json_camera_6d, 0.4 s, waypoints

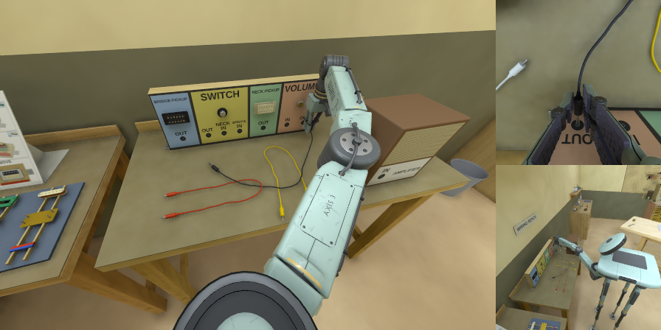R 265 -164 767, -3 61 79, -97 18 -18, 13. Base. Head -2 45. Camera 484, 0 -71 -70
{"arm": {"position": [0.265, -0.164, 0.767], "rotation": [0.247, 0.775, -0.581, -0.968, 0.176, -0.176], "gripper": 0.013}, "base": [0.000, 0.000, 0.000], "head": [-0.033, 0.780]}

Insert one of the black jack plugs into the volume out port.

{"arm": {"position": [0.265, -0.167, 0.768], "rotation": [0.245, 0.797, -0.552, -0.969, 0.177, -0.175], "gripper": 0.000}, "base": [0.000, 0.000, 0.000], "head": [-0.032, 0.779]}
